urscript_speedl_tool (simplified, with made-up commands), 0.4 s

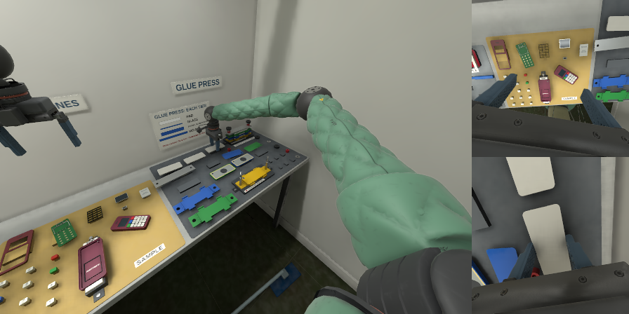R -126 520 822, 0 100 0, -64 0 77, 51. L -509 230 365, 0 100 0, 92 0 38, 110. Base. Camera 551, 0 59 81, 100 -1 0

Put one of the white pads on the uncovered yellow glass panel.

right: speedl(in_tool([-0.004, -0.141, -0.106, 0.00, 0.00, 0.00]), a=5)
right: rq_move(142)
left: speedl(in_tool([-0.001, 0.000, -0.001, 0.00, 0.00, 0.00]), a=5)
left: rq_move(0)
set_base([0.000, 0.000, 0.000])
